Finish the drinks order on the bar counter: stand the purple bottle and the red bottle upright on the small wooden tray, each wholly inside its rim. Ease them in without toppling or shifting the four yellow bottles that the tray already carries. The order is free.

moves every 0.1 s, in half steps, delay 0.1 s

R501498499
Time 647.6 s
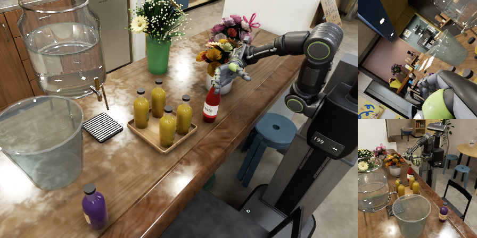C543 R553619427521486403403511477083t516498613i525600610m507602614r489602610l471598591e616585433

R500490489503500503500
R497478475509500506500
R491462452517502511500
R482448432524502515500
R470446416527502518500
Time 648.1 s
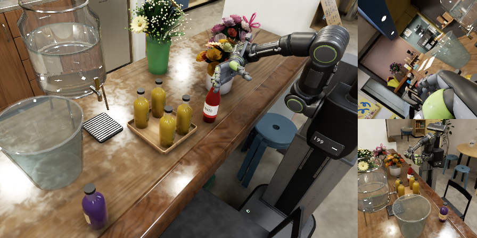C543 R552615422521494403403508478083t516498613i525600610m507602614r489602610l471598591e620585429

R458454403529502517500
R452470409527504518500e519512466
R454484424527504521500e514506486
R460494444529504525500e508500500
R464502454529504528500e503500500
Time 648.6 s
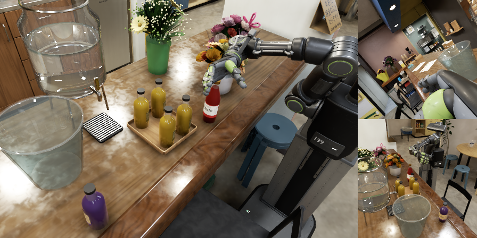C543 R542608402519519404402498480083t516498613i525600610m507602614r489602610l471598591e626588419

R461508454530504529500e494502492
R451516447530504529500e483510480
R443524441532504528500e474512478
R435530437530504526500e469516475
R434532436529504528500
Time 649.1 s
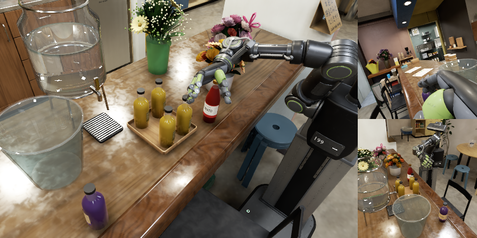C543 R530612391509546412404481480083t516498613i525600610m507602614r489602610l471598591e623589417

R435532434530504529500
R435532434530504529500
R435534434530504529500e463524475
R434534436530504529500e460520486
R434534436530504529500e459516496
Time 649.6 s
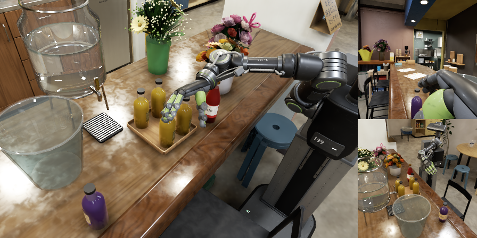C543 R514620376495566425410465475083t516498613i525600610m507602614r489602610l471598591e615595410

R433532435530504529500e457524486
R435532434530504529500
R435532434530504529500
R435534434530504529500
R434534436530504529500
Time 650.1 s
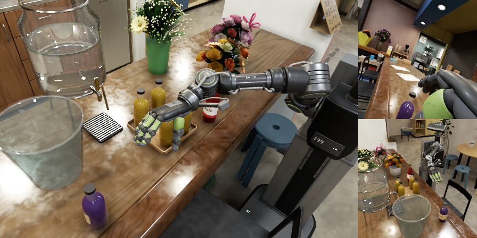C543 R497629361477580444419453466083t516498613i525600610m507602614r489602610l471598591e605601406

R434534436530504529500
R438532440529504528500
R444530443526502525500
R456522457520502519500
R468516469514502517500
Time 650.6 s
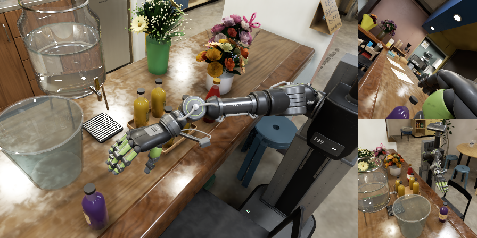C543 R482637347459584464429446456083t516498613i525600610m507602614r489602610l471598591e592616402

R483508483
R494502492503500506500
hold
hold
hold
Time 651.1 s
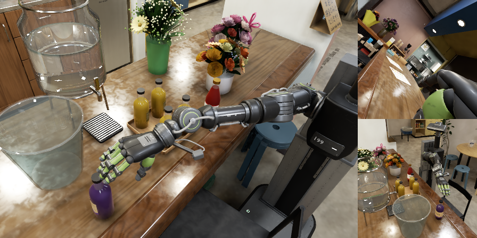C543 R478639344454583469432444453083t516498613i525600610m507602614r489602610l471598591e586624403

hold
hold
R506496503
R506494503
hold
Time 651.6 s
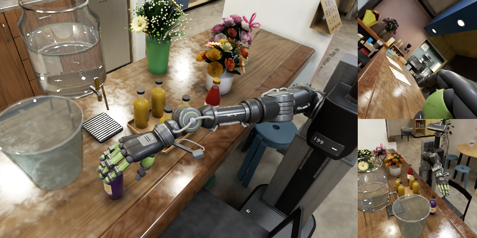C543 R478639344454583468431444453083t516498613i525600610m507602614r489602610l471598591e586624403

hold
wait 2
R504494501
R504482501e500486500
R506466500e500470500
R504448499e499460501
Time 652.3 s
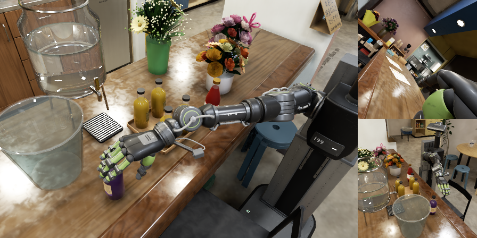C543 R478638344454583468431444453083t516498613i525600610m507602614r489602610l471598591e586623403

R504440499e496456501
R503440500e496452501
R501446501e497450503
R501450501e499450501
R504448501e500450500
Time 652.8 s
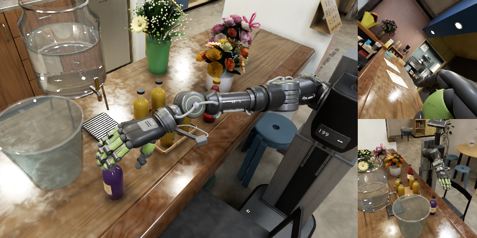C543 R478625344454583469432444453083t516498613i525600610m507602614r489602610l471598591e586612403

R506450500e500452500
R506454500e500456500
R503456500e499458501
R501460501e500458497
R503470500e501462496
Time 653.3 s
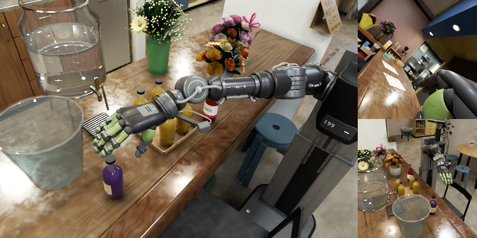C543 R478614344454583468432444453083t516498613i525600610m507602614r489602610l471598591e586601403

Re503478497
hold
hold
hold
hold
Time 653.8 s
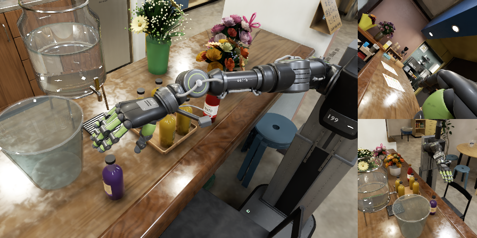C543 R478611344454583468431444453083t516498613i525600610m507602614r489602610l471598591e586596402

R504496501
hold
Rr499487503l500496502
Rr498460496l501477506
Ri501500500r499446474l503453494
Rr500462455l504452472
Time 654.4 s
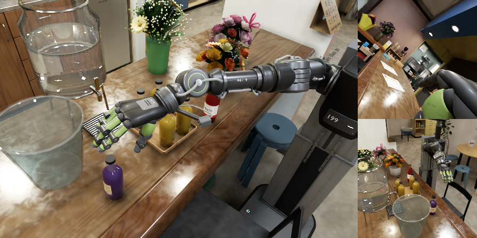C543 R478611344454583468432444453083t516498613i525600610m507602614r487573611l471583596e587596402

Rr501484461l502471464
Rr501499481l500493474
Rr501499494l500501488
R504498501t500502500i500499500m500498500r500500496
R500506514501502499500t500507500i500494502m500493500
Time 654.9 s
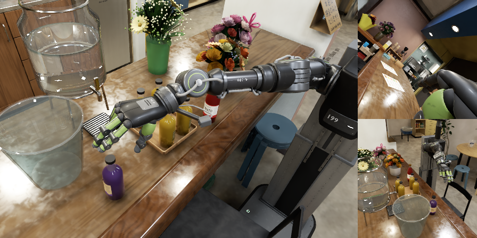C543 R478611344454583468432444453083t516498613i526600610m507602614r488545567l474544559e587596402

R498518531501506499500t500512500i500490503m500488500
R492536557501510496500t500511500m500488500
R490552577503512494500t500511500i500491502m500488500
R489558586504512493500t500509500i500496501m500495500
R489556584506512494500t500503500i500495501m500495500
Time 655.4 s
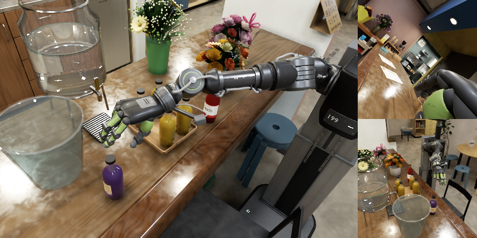C543 R476619355454585472427447457058t516513614i526588613m506586614r488546564l474544558e589594402

R490544568504510496500t500502500i500495501
R495532548503508497500i500499500m500499500
R500516525t501511498i499495500m500495499r500500498l500500499
R502504510501502499500t500502500i500499500m500499500r500500499l500499500
Rt500506499i500498500m500496499l500500499
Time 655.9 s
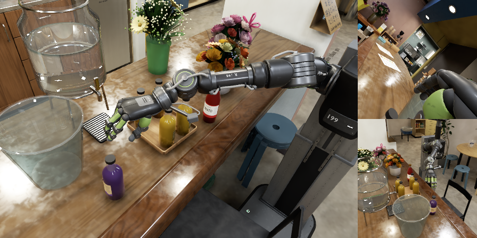C543 R474627368455586477423450461046t517520613i525582613m506581614r488546563l474544558e589592402

Rt499496500i500501500m500502500l500500501
hold
R501502499
R491514492500500497500
R480528483503500494500
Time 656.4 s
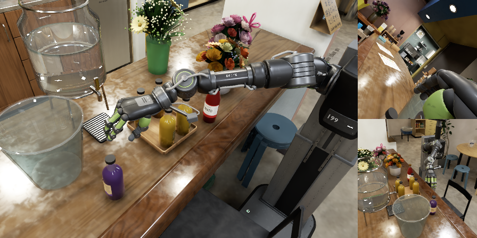C543 R474628368456587478423450460049t516518613i525583613m506583614r488546563l474544559e589592403

R464544474504500493500l500500499
R464554471504500493500
R474558478503500494500
R488556486
R497550494
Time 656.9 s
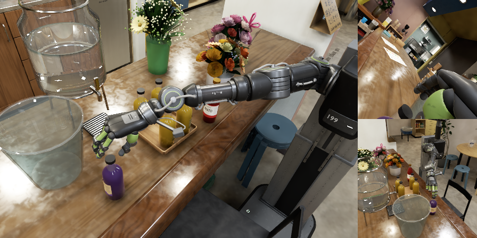C543 R467640362461590480420456459050t516517613i525583613m506583614r488546563l474544558e579606407

R503544497
R503538500
R503528500
hold
R504502501
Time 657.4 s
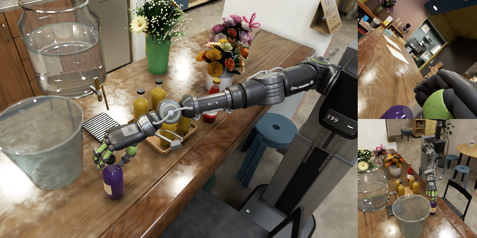C543 R466649362461590480420456459050t516517613i525583613m506583614r488546563l474544558e576612409

hold
hold
R507496501501500496500t500501501i500503500m500499501
R510496504503500494500i500497500m500495500
R514494505506500491500t501500500i500491500
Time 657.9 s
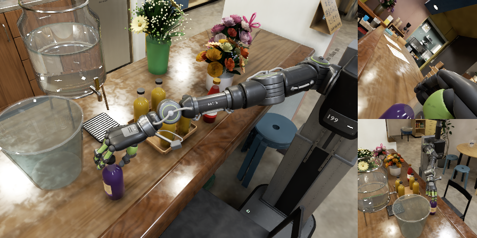C543 R467649362462590480419457459050t516517613i526585613m506583614r488546563l474544558e577612408

R516494507505500489500t500499500m500495500
R517494505507500487500t500499500i500494500m500495500
R517496508507500487500t500504500i500505500m500499500
R517496508507500487500t501516498i500501501m500495499r500501499l500500499
R517496508505500489500t502528492i499493500m500489497r500500498l500500498
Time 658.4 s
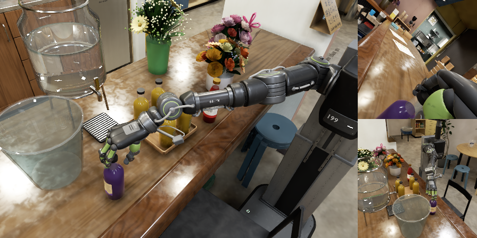C543 R470649364471594485416467457043t516519613i526578614m506577614r488546563l474544558e577610408

R514496505506500491500t504534487i499485499m500484495r500500498l501500498
R511498505504500493500t503523490i499489499m500488496r500500498l501500498
Rt502519494i499489499m500485497r500500498l501500498
R506500503t501511497i500495500m500490499r500500498
Rt500504500i500501500m500495500r500500498l500500498
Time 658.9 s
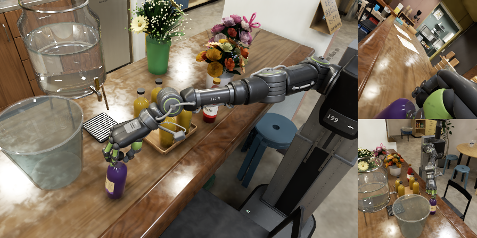C543 R472648365476596488414473456024t517532612i525571614m507572613r488546560l475544555e577610408

Rt500499500i500504500m500498500r500500498l500500498
Rr500500498
Rt501509498i499500500m500494499r500501499l500501499
Rt502521492i499494499m499489496
Rt504532485i499487498m499483494r500501499
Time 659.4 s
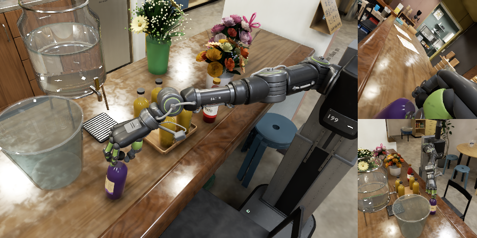C543 R472648365476596488414473456025t517530612i525572614m507572614r488547558l475544552e577609408

Rm499482494
Rt505532484i499485497m499480493r500501498l500500499
hold
R503494500i499487497m500480493
R503480500t505533483m501481493l500501499
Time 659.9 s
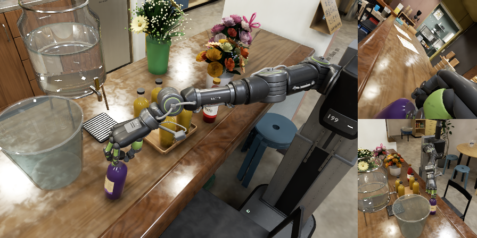C543 R472648365476596488414473456022t516531612i525569613m505570614r488548556l475545551e577609408

R503458508
R506434520500500500500t505531486i499492499m500484494r500500499
R513434544501504499500t506532485i499491498m499482493
R519452569503514494500t506531486i499492499
R521478593503522491500m499483494
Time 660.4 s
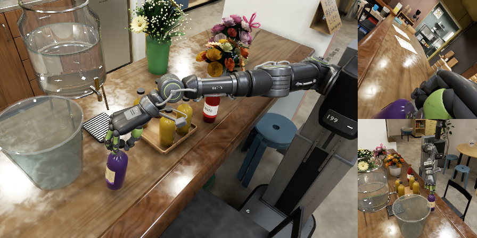C543 R473639370478597489413475457022t516530612i526568613m506570614r488548555l474546550e579604408

R520492603504524490500
R521498607504522490500t506530487i498493499m500484494
R521498610504522490500
R521496610504522490500t505529487
R523496606503520491500i499490498m499483493
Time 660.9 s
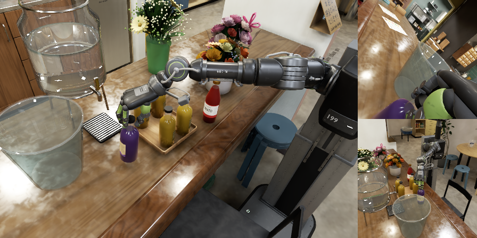C543 R477638394484599495405483474022t517531613i525569614m506570615r488548555l474546550e585595404

R520496594504518493500
R517498580503516494500t504530486m500482493
R514496563503512494500t504532484i498488498m500481492
R512496545501508496500t504533483
R509496525503506497500
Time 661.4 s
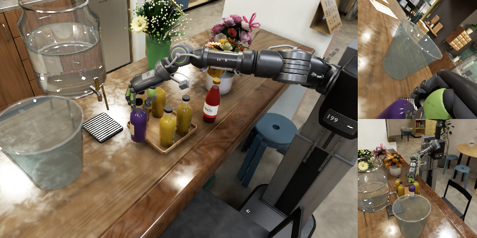C543 R480639414489599498402489486022t517532613i526569614m505570615r488548555l474546550e586591406

R506494511
hold
Rt505532484
hold
R506496503t504531485i499489498
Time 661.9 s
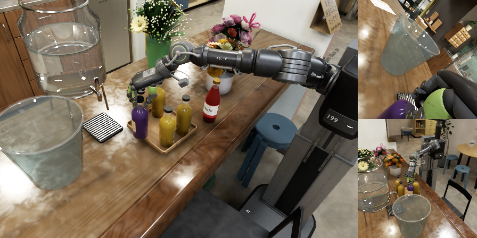C543 R481639416490600499401490488022t517532612i525569614m504570615r488548555l474546550e586591406

R517496511e507484504
R530496521e516476501
R541496532
R549498539
R546506542
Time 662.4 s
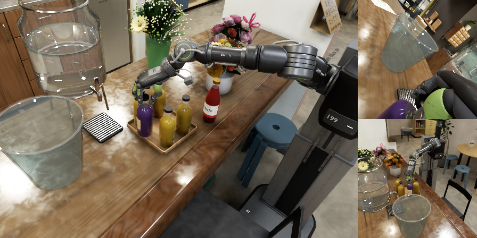C543 R486639420490600499401490488022t517532612i525569614m504570615r488548555l474546550e589587406

R540512539
R527522526
R514528511t504530485i499490498
R507526501
R503520500
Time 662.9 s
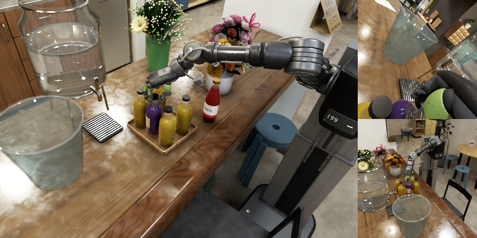C543 R492644427490600499401490488021t516531612i525568613m504570614r488548555l474546550e592584406

R504510501
hold
Rt504530486i499492499m501483493
hold
hold
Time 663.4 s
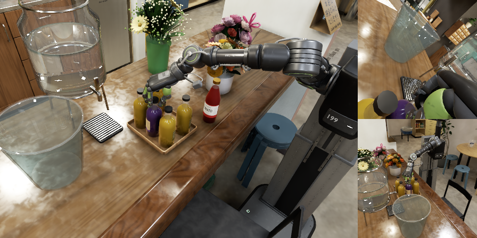C543 R492647427490600499401490488022t516531612i525568614m505570614r488548555l474546550e591585406

hold
R504494499
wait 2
R504498499t501516495i499495500m501490497
R504502499t499500500i500501500m500499500
Rt500499500m500501500
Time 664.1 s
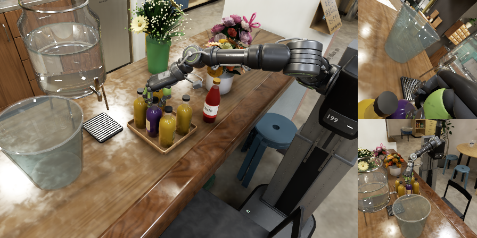C543 R492647426490600499401490488022t516531613i525569614m505570615r488548555l474546550e591585406

Rt501499499i500502500m499501499
R503500500t501499499i500502500m500502499
Rt500498500i500503500m500502500
Rt500492500i500508500m501508500r500499503l500499503
Rt500492501i500509500m502510500
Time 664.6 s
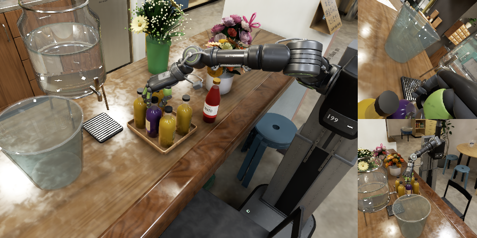C543 R492648426490600499401490488028t516528612i525572614m505574614r488548555l474546550e591585406

Rm502507500r500499506l500499505
Ri500503500m501501500l500499503
hold
R503488500r500500503l500500503
R503468500
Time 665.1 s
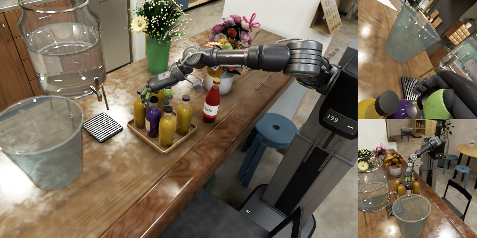C543 R492648426490600499401490488044t516520613i526581614m507581614r488546561l474544555e591585406

R504440501l500500502
R507416501
R526414511497496503500
R554426527496488507500
R583450544496482510500
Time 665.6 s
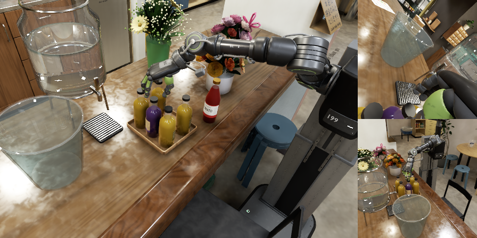C543 R493634427490599499401490487044t516520613i526581614m507580614r488546563l474544558e594581406

R600464555496478513500
R608476558495476514500
R613480559493476513500
R613482559495476511500
R610482559495476511500
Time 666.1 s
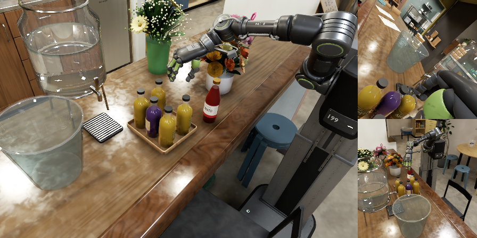C543 R515626439480598492407479472044t516520613i526581614m507580614r488546563l474544558e609568412

R611482561496474513500e536474529
R613484559496474513500e514490514
R607484556495476511500e493500502
R597484549495478511500e480502506
R578486543497482509500e472502509
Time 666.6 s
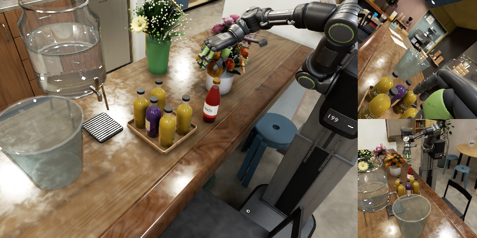C543 R540621452471594484417467456044t516520613i526581614m507580614r488546563l474544558e616563417

R558490532497488506500e469504506
R536496518499492501500e472504503
Re482504502
R506500500
hold
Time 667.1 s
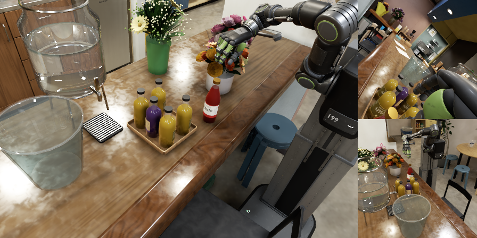C543 R552619459468592479423462449044t516520613i526581614m507580614r488546563l474544558e611563418

R501498499
hold
hold
R500500497
R499500496
R500500497
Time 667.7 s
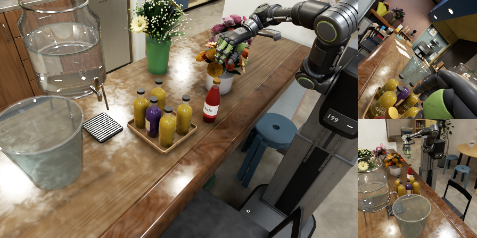C543 R552620459469593479423462449044t516520613i526581614m507580614r488546563l474544558e611563418

hold
hold
R497510494504500496500
R493522487508500489500
R486538478515500479500
R481548471519500474500
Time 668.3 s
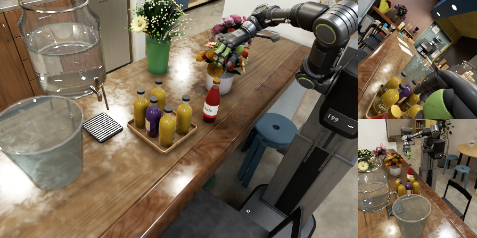C543 R551622458473595482421468448044t516520613i526581614m507580614r488546563l474544558e610564417

R481556471521500473500
R484556476518500476500
R491556486511500486500
R497554494
R501548499
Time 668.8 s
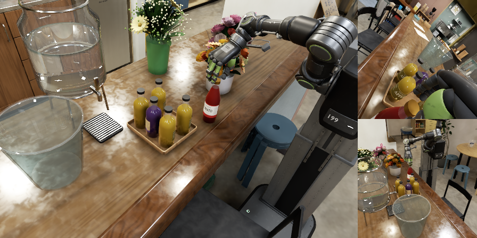C543 R548636453491599494417489445044t516520613i526581614m507580614r488546563l474544558e605571409

R503538500
R504524499
hold
hold
R501498499
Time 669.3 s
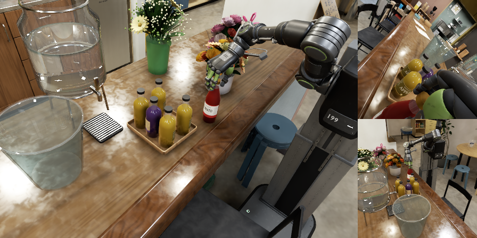C543 R548642453491599494417489445044t516520613i526581614m507580614r488546563l474544558e602572410

hold
Rt500505500i500498500m500494500
Rt500511500i500492500m500489500
Rt500512500i500492500m500488500
Rt500511500i500492500
Rt500499500i500492500m500500499
Rt500501499i500498500m500497499
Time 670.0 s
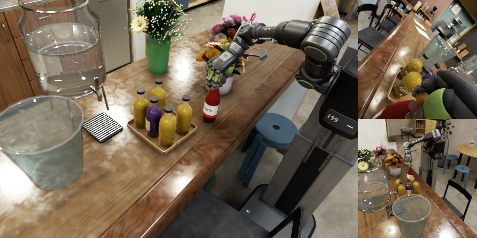C543 R548642453490599494417489445026t516529614i526573614m507572615r488546563l474544558e602572410

Rt502515495i499499500m500490497r500500499l500500499
Rt504528489i499494499m499484495r500500498l500500498
Ri499492499
Rt503525490i499491499m499483495r500500498l501500498
Rr500500498l501500498
